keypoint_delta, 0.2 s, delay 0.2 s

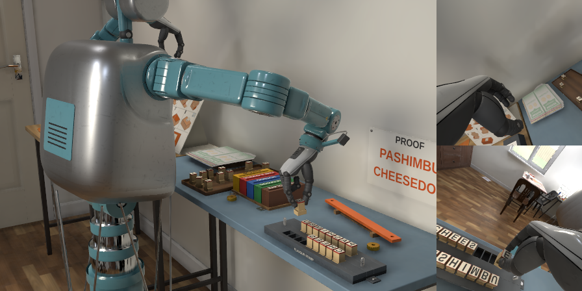R 193 481 1328, 12 98 -13, -94 7 -33, 4, tips 15 34 124, 16 61 125, 6 45 63. L -172 160 2001, 0 100 0, -77 0 -64, 39, tips 15 -19 124, 24 -74 125, 6 -74 125. Base. Camera 589, -1 24 97, 100 3 0

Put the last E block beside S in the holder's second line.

R502518444503500507514499503t502517494i502483494m500499501 L500500500503500503497500497t500500500i500501500m500500500 B500500500
